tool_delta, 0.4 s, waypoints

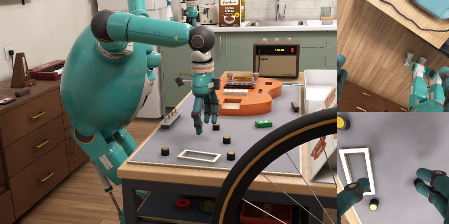R 84 380 1131, 2 100 3, 44 -4 90, 66, tips 0 -42 145, 12 41 146, -12 41 146. L 112 270 2228, 0 100 0, 22 0 -98, 126, tips 0 75 145, 12 -74 147, -12 -74 147. Base. Camera 1324, -1 29 96, 100 4 0

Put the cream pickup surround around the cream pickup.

R490430529501500500501t500500500m500500500 L500500500500500500500 B500500500
